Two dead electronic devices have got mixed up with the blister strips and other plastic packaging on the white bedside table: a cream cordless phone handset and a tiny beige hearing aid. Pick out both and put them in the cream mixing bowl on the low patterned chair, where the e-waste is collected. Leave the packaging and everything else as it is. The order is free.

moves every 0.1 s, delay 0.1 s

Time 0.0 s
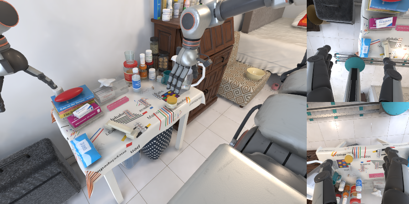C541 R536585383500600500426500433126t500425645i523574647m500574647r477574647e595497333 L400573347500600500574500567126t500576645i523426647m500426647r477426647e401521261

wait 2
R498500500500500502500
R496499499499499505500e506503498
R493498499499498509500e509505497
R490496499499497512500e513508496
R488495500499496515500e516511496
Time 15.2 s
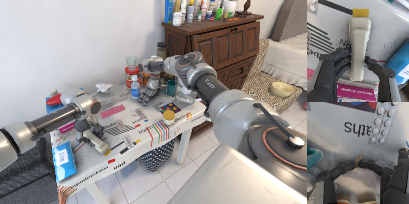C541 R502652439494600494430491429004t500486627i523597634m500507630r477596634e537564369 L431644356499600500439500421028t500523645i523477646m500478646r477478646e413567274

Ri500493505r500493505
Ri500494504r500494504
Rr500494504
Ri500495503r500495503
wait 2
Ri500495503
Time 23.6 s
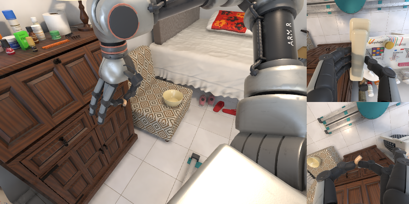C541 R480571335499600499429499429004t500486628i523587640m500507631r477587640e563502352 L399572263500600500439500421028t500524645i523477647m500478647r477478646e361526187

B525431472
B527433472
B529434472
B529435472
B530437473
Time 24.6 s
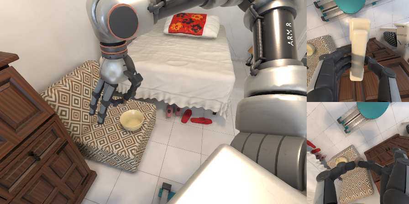C541 R480572335500600499429499429004t500486628i523587640m500507631r477587640e563501352 L399572263500600500439500421028t500524645i523477647m500478647r477478646e361526187

B532450476
B531453477
B531456478
B531458479
B530460480
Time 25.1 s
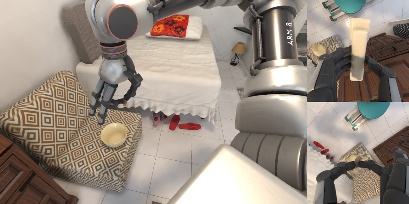C541 R480572335500600499429500429004t500486628i523587640m500507631r477587640e563501352 L399572263500600500439500421028t500524645i523477647m500478647r477478646e361526187

B529463481
B527465481
B526468482
B526471484
B524473485
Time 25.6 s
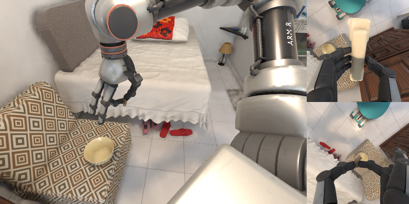C541 R480572335500600499429500429004t500486628i523587640m500507631r477587640e563501352 L399572263500600500439500421028t500524645i523477647m500478647r477478646e361526187

B522475486
B520477487
B518480488
B517483489
B515485491
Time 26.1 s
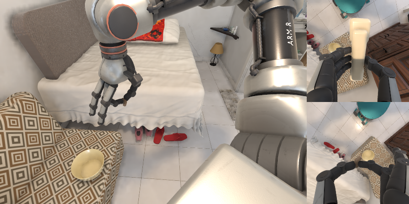C541 R480572335500600499429500429004t500486628i523587640m500507631r477587640e563501351 L399572263500600500439500421028t500524645i523477647m500478647r477478646e361526187

B513486492
B511489493
B509492495
B507493496
B505495497
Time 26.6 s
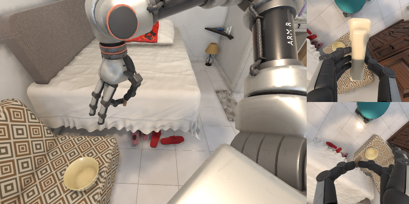C541 R480572335500600499429500429004t500486628i523587640m500507631r477587640e563501351 L399572263500600500439500421028t500524645i523477647m500478647r477478646e361526187

hold
hold
hold
hold
hold
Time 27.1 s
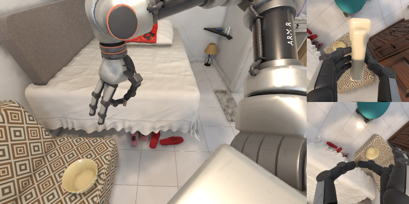C541 R480571335500600500429500429004t500486628i523587640m500507631r477587640e563501352 L399572263500600500439500421028t500524645i523477647m500478647r477478646e361526187

hold
R500501500 L500500500
R500504499e500505500 L500504499e500504500
R500510500e500510500 L500510500e500510500
R500515501e500515500 L500515501e500515500
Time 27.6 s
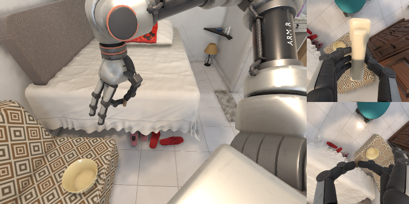C541 R480572335500600500429500429004t500486628i523587640m500507631r477587640e563501352 L399572263500600500439500421028t500524645i523477647m500478647r477478646e361527187

R500519501e500519500 L500519501e500519500
R500524500e500522501 L500523500e500522500
R500524499e500522501 L500523499e499522500
R500521500e500520501 L500521500e500521500
R500519500e500519500 L500519500e500519500
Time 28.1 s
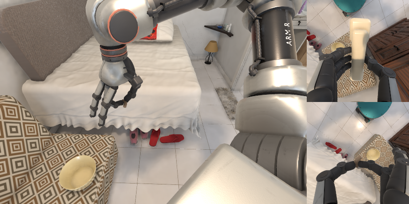C541 R480573335500600500429500429004t500486628i523587640m500507631r477587640e563502352 L399573263500600500439500421028t500524645i523477647m500478647r477478646e361527187

R500520500e500520500 L500519500e500519500
R500520500e500520500 L500520500e500520500
R500519500e500520500 L500519500e500519500
R500519499e500520500 L500519500e500519500
R501520499e500520500 L501519500e500520500
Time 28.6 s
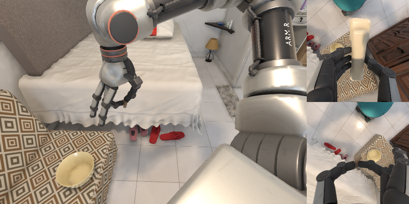C541 R480573335500600500429500429004t500486628i523587640m500507631r477587640e563502352 L399574263500600500439500421028t500524645i523477647m500478647r477478646e361527187

R500519500e500519500 L501518500e500520500
R500519500e500519500 L500518500e500519500
R500518500e500519499 L500518500e500518500
R500520500e500520500 L500519500e500519500
R500519500e500520500 L500519500e500519500
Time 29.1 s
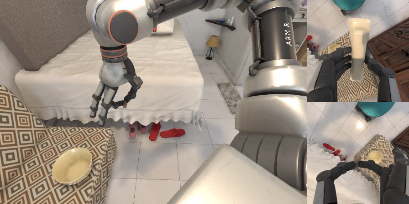C541 R480573335500600499429500429004t500486628i523587640m500507631r477587640e563502352 L400573263500600500439500421028t500524645i523477647m500478647r477478646e361527187

R500520500e500520500 L500520500e500520500
R500520500e500520500 L500520500e500520500
R500519500e500519500 L500519500e500520500
R500517500e501518499 L500517500e500518500
R500514500e501517498 L500513500e501516500
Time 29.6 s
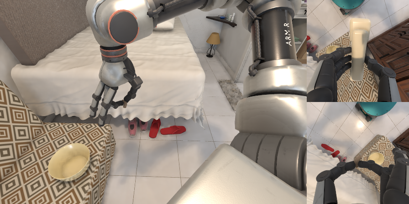C541 R480573335500600499429500429004t500486628i523587640m500507631r477587640e563502352 L399574263500600500439500421028t500524645i523477647m500478647r477478646e361527187

R500509500e501513498 L500508500e501511500
hold
hold
R501501500
hold
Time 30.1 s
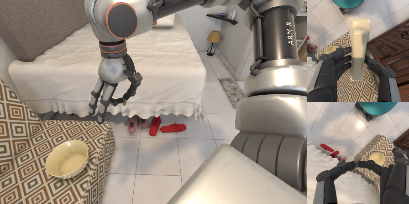C541 R480571335500600500429500429004t500486628i523587640m500507631r477587640e563501352 L399571263500600500439500421028t500524645i523477647m500478647r477478646e361526187

hold
R491505501499503502500
R482511503499506504500
R474516505499507505500
R469519505499508506500
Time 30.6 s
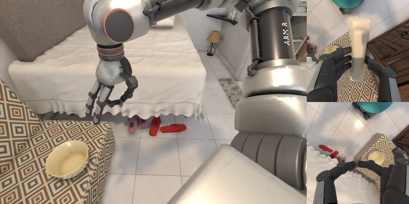C541 R476574336497600499426497433004t500486628i523587640m500507631r477587640e560502353 L399572263500600500439500421028t500524645i523477647m500478647r477478646e361526187

R463521506498509507500e473504505
R459524507498510507500
R457525507498511508500
R456526507498511509500
R457526507498512509500e470511504
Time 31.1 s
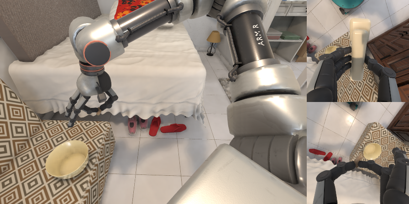C541 R455586339486599497416486448004t500486628i523587640m500507631r477587640e545506356 L399572263500600500439500421028t500524645i523477647m500478647r477478646e361526187

R457526507498513509500e470511502
R457526507498513510500e471514503
R458527507498512510500e472516503
R460530506498513510500
R461532506498513510500
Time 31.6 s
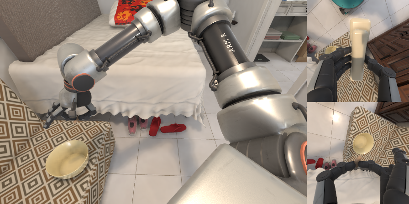C541 R430601343469595498410470469004t500486628i523587640m500507631r477587640e527513358 L399572263500600500439500421028t500524645i523477647m500478647r477478646e361526187

R464535505498512510500e478537508
R466537505498512510500e482545510
R469539505498513510500
R471541505498512509500
R474544504498511508500
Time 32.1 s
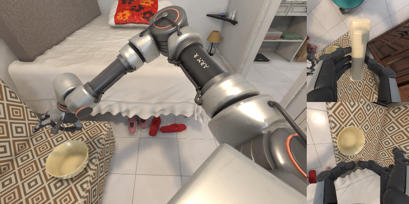C541 R410620346454589503411454493004t500486628i523587640m500507631r477587640e513533360 L399572263500600500439500421028t500524645i523477647m500478647r477478646e361526187

R477546504498511508500
R480548503499510508500
R483549502499508507500e493555495
R487549502499507506500e494552492
R489548502499506505500e494551489
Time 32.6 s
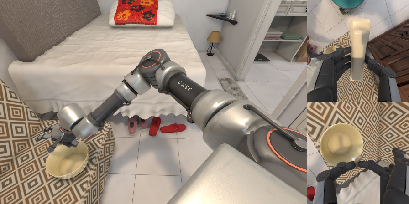C541 R398646348445583510418444511004t500486628i523587640m500507631r477587640e506561360 L399572263500600500439500421028t500524645i523477647m500478647r477478646e361526187

R491542502500504504500e494542488
R493535501
R496526501
R497518500
R498509501500500500500
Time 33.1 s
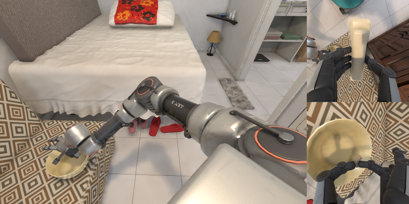C541 R393667349441580512422440517004t500486628i523587640m500507631r477587640e502581354 L399572263500600500439500421028t500524645i523477647m500478647r477478646e361526187

hold
R500500500
hold
R500501500
R500506500
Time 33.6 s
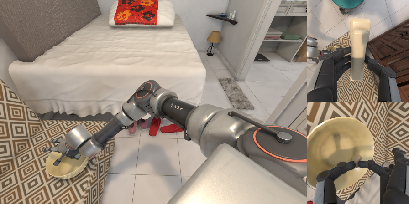C541 R393669349441580512422440517004t500486628i523587640m500507631r477587640e502583352 L399572263500600500439500421028t500524645i523477647m500478647r477478646e361526187

R500511500
R499516499
R499519500
R500522500
R500522500
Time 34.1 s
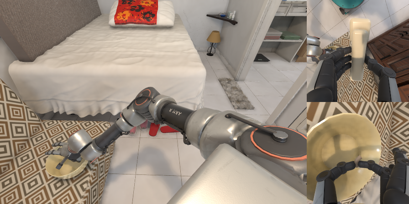C541 R392678349441580512422440517004t500486628i523587640m500507631r477587640e501588350 L399572263500600500439500421028t500524645i523477647m500478647r477478646e361526187

R500521499
R500518500
R500514500e497508493
R500511500
R500508501
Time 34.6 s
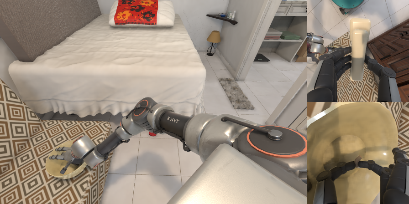C541 R392688349441580512422440516004t500486628i523587640m500507631r477587640e499596345 L399572263500600500439500421028t500524645i523477647m500478647r477478646e361526187

R500505500
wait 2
R500501500
hold
Ri500501500m500497499r500501500
Rt500501500m500499500
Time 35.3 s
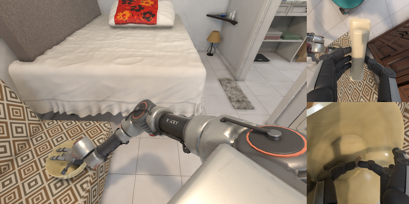C541 R392689349442580512422440517004t500486628i523587640m500507631r477587640e498597343 L399572263500600500439500421028t500524645i523477647m500478647r477478646e361526187

Rt500499500i500499500m500501500r500499500
Rt500498500i500499500r500499500
Rt500497500m500502500
Rt500495500i500505497m500508499r500505497
Rt500497500i500509494r500509494
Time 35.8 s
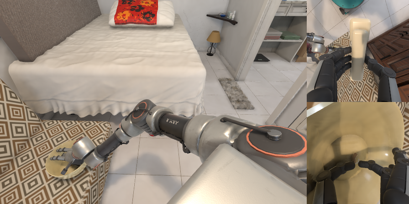C541 R392690349442580512421440517007t500484628i523587640m500509631r477587640e498597343 L399572263500600500439500421028t500524645i523477647m500478647r477478646e361526187

Rt500500501i500510494r500512492
Rt500501500i500509494m500502500
Ri500507495r500507495
hold
Ri500502498r500502498
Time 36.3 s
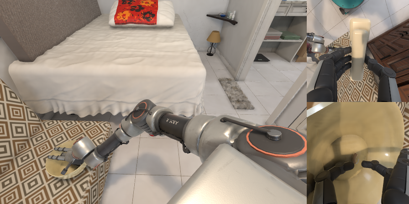C541 R392690349442580512421440517015t500483628i523601631m500516630r477601631e498597343 L399572263500600500439500421028t500524645i523477647m500478647r477478646e361526187

R500499500i500502498
R500494500r500502498
R500488500i500503497r500503497
R500478500
R500468500 L500501501
R500459500e503468518 L500505508501501501500
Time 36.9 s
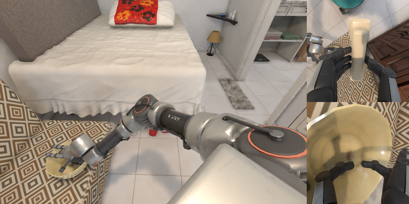C541 R392682349441580513422440517015t500483628i523600631m500516630r477600631e500594346 L399572263500600500439500421028t500524645i523477647m500478647r477478646e361526187

R502451500i500504497e505461520 L499509518502503502500
R509449499e511461521 L498514527503504503500
R516450499i500502498e517461521 L498518534504504503500
R526455498499500497500 L497521540505504503500
R535461496498499494500 L497523544505505504500
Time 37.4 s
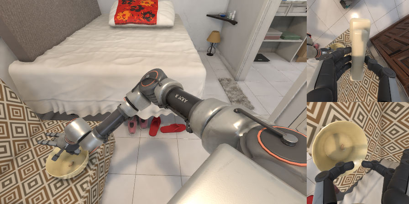C541 R398655348441580513422440517015t500483628i523603629m500516630r477600631e506574357 L398579277496600505434501425028t500524645i523477647m500478647r477478646e361529196

R541467496498499492500 L497525546505505505500
R544470496498500491500 L497525546506505505500
R546472496498500490500e526459510 L497525546506506504500
R546472495498500489500e523458506 L497525546506506504500
R545472495497500489500e523458503 L497526545507506505500
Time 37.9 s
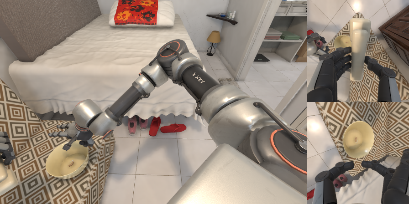C541 R422638346454588510414453518015t500483628i523603629m500516630r477600631e521553366 L396594302489598514427502432028t500524645i523477647m500478647r477478646e362537216

R545471496497500488500 L497528543507506506500
R545471496497500487500 L497531541507506505500
R545471496497500487500 L497534540506506505500e509521524
R545472496498500488500 L497537537506506505500e509521521
R546472496498500488500 L498540534506506505500e509525520
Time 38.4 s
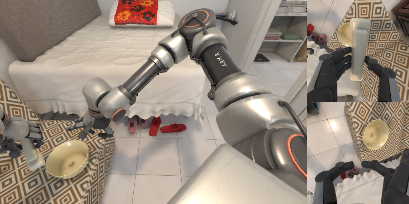C541 R447621343473596506406472520015t500483628i523603629m500516630r477600631e535532366 L395611326483595526419502441028t500524645i523477647m500478647r477478646e368547232

R545472496497500488500 L498542531506506504500e510528518
R544472496497500489500 L498544527506506504500e510530515
R542473495498500489500 L498547523505505504500e511532514
R539475496498500490500 L498548521505504504500e512531513
R531480497498500492500 L498549518505504503500e512531510
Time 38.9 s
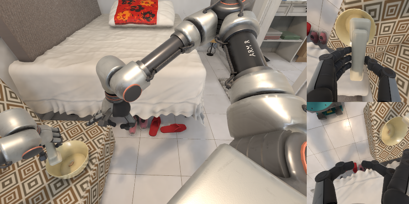C541 R472606341491600502402491520015t500483628i523603629m500516630r477600631e553520363 L393636342479591536414500449028t500524645i523477647m500478647r477478646e374563242

R523485498498500493500 L499549514504503502500e512531507
R512492499499500495500 L499544510
R504498500 L499536507501501501500
L499526505
R500500500 L500518504
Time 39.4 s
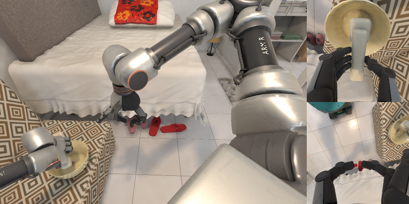C541 R480600340499600500402499520015t500483628i523603629m500516630r477600631e560516361 L393659348478589541412500453028t500524645i523477647m500478647r477478646e381578247

L500509502
hold
hold
hold
L500500500
L500503500
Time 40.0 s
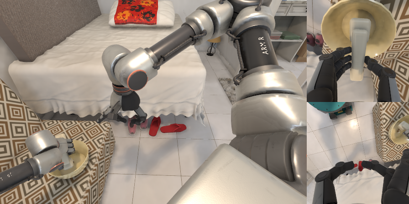C541 R480600340499600500402499520015t500483628i523603629m500516630r477600631e560516361 L393662349478588541412500453028t500524645i523477647m500478647r477478646e383581248

L501508499
L502513499
L502517499
L501519499
L500518500501500500500
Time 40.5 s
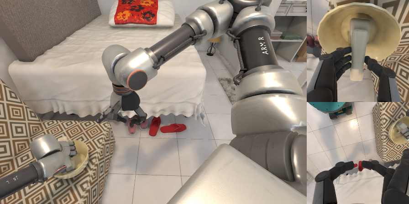C541 R480600340499600500402499520015t500483628i523603629m500516630r477600631e560516361 L393669349478588541412500453028t500524645i523477647m500478647r477478646e385585248

L500515500
L501513499
L501510500
L500506500e502500502
L500503500
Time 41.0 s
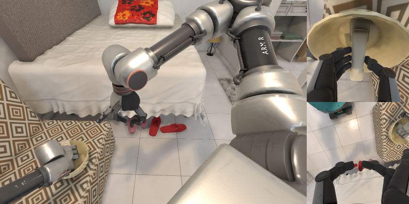C541 R480600340499600500402499520015t500483628i523603629m500516630r477600631e560516361 L394677349478588542412500453028t500524645i523477647m500478647r477478646e388590248

hold
hold
Lt500493498i500504499m500503499r500502500
Lt500498500i500501500m500501500r500501500
Lt500501500i500499500m500499500r500499500
Lt500501500i500499500m500499500r500499500
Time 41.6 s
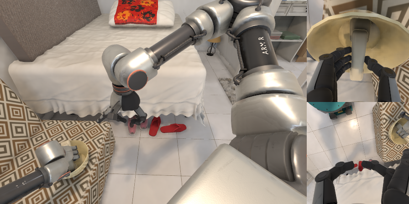C541 R480600340499600500402499520015t500483628i523603629m500516630r477600631e560516361 L393677349478588542412500453029t500524645i523477647m500477647r477478647e388590249

Lt500502500i500498500m500498500r500498500
Lt500502500i500497500m500497500r500497500
Lt500506500i500494500m500494500r500494500
Lt500511500i500490500m500490500r500489500
Lm500491500r500491500
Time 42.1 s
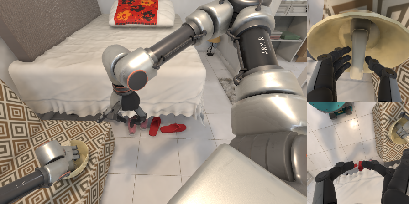C541 R480600340499600500402499520015t500483628i523603629m500516630r477600631e560516361 L393677349478588542412500453038t500528645i523472647m500473647r477473647e388590249

hold
hold
hold
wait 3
L500495499
L501488498
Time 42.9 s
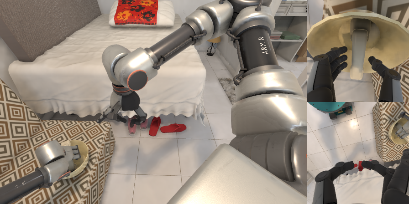C541 R480600340499600500402499520015t500483628i523603629m500516630r477600631e560516361 L393677349478588542412500453053t500537645i523466647m500465647r477466647e388590249

L502479497
L503470495500499500500
L504461490500493500500
L505456485500487500500
L504457477499481500500e487478494
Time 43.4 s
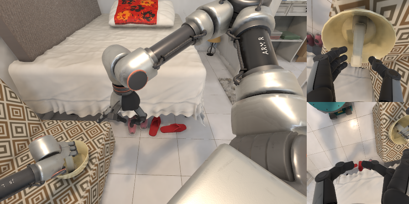C541 R480600340499600500402499520015t500483628i523603629m500516630r477600631e560516361 L395663346476588541414500449054t500537645i523466647m500465647r477466647e382583246

L504463467499476500500e488482492
L504471459500473500500e489490489
L503478455499471500500
L503483456499472500500
L503486459499474500500
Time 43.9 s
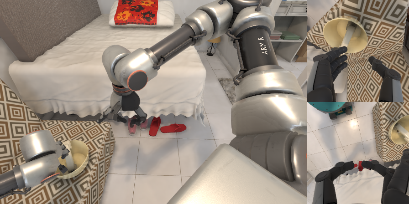C541 R480601340499600500402499520015t500483628i523603629m500516630r477600631e560516361 L396644327460588527445501416054t500537645i523466647m500465647r477465647e375576240

L501489466499477500500
L501492474499481500500
L501496486499489500500
L501499496499496500500
hold
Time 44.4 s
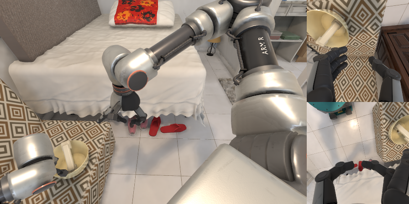C541 R480601340499600500402499520015t500483628i523603629m500516630r477600631e560516361 L397638310454588511479501402054t500537645i523466647m500465647r477465647e373577236

L500501500
hold
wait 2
L500501499
hold
hold
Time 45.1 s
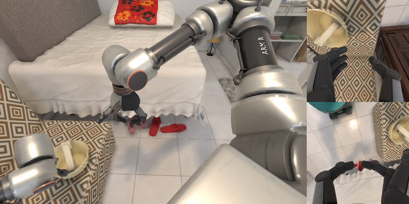C541 R480601340499600500402499520015t500483628i523603629m500516630r477600631e560516361 L397639310454588510480500402054t500537645i523466647m500465647r477465647e373577236

hold
hold
hold
hold
hold
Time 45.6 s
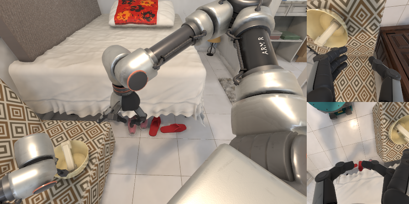C541 R480601340499600500402499520015t500483628i523603629m500516630r477600631e560516361 L397639310454588510480500402054t500537645i523466647m500465647r477465647e373577236

hold
hold
hold
hold
hold
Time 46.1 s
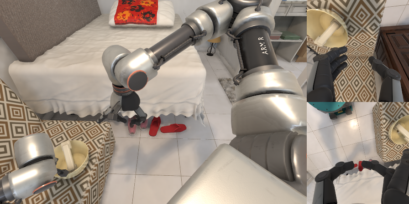C541 R480601340499600500402499520015t500483628i523603629m500516630r477600631e560516361 L397639310454588510480500402054t500537645i523466647m500465647r477465647e373577236

done
